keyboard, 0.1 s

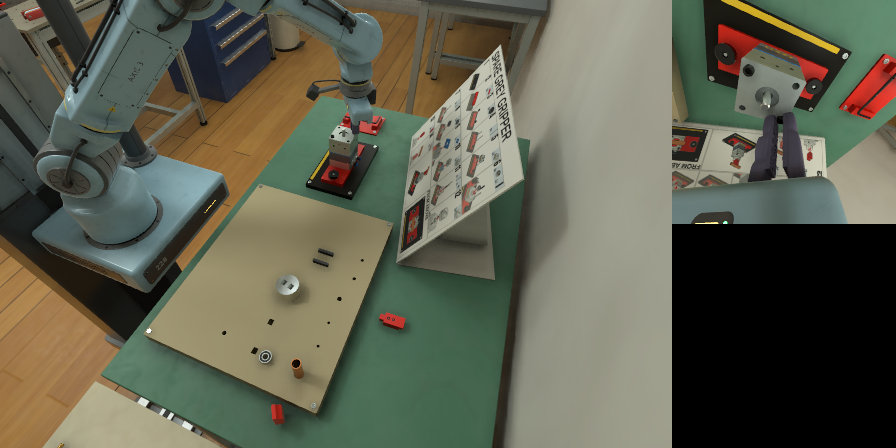R 34 509 718, 0 100 0, -18 0 98, 7. Base. Camera 602, -1 77 64, 100 2 0

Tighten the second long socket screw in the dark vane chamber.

> d1 e11 x7
